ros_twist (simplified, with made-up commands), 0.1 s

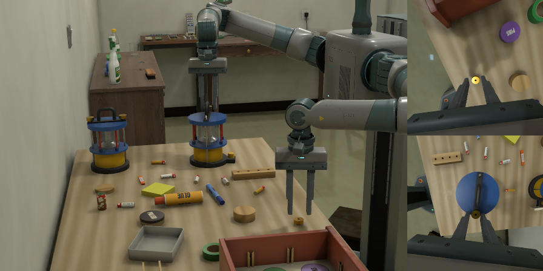R 541 -167 187, 0 0 -100, 92 -40 0, 32. L 486 453 48, 0 0 -100, 93 -37 0, 36. Base. Camera 1109 1728 688, -26 -92 -30, -96 28 -3

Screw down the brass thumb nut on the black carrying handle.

right_twist: {linear: {x: 0.013, y: 0.003, z: -0.003}, angular: {x: -0.01, y: 0.01, z: 2.07}}
right_gripper: {position: 0.032}
left_twist: {linear: {x: 0.000, y: 0.000, z: 0.000}, angular: {x: 0.00, y: 0.00, z: 0.00}}
left_gripper: {position: 0.036}
cmd_vel: {linear: {x: 0.000, y: 0.000}, angular: {z: 0.00}}
